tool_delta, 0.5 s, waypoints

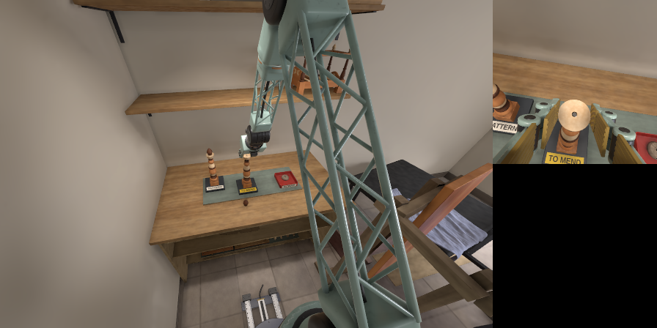R 4 619 862, -14 77 63, 98 0 22, 52. Base. Camera 934, 0 63 78, 100 0 0

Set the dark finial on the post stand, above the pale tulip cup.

R494500507500500500516 B500500500
